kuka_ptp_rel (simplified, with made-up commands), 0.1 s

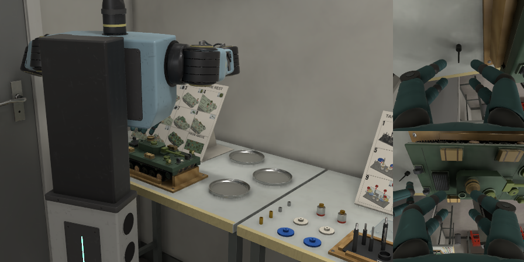R joints 84 1 -98 77 -76 79 3, 372 98 930, -30 10 -95, -32 -95 0, 38, tips 18 -27 131, 19 27 131, -19 27 131, -19 -27 131. L joints 74 51 -100 99 -100 88 -74, 399 267 845, -25 18 -95, -58 -82 0, 38, tips 19 27 131, 19 -27 131, -19 -27 131, -19 27 131. Torso joints 737. Base. Camera -1106 -678 1449, 89 34 -30, 36 -93 0

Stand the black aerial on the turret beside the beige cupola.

R: PTP_REL {A1 0.39, A2 2.52, A3 0.00, A4 2.95, A5 -0.05, A6 -0.10, A7 0.40}
R: GRIP(36.1)
L: PTP_REL {A1 -0.98, A2 -0.87, A3 -0.39, A4 -1.29, A5 -0.63, A6 -1.09, A7 -0.14}
L: GRIP(20.4)
L: SET_thumb({thumb_x 0.0, thumb_y -6.0, thumb_z 0.0})
L: SET_index({index_x 0.0, index_y 6.0, index_z 0.0})
L: SET_middle({middle_x 0.0, middle_y 6.0, middle_z 0.0})
L: SET_ring({ring_x 0.0, ring_y -6.0, ring_z 0.0})
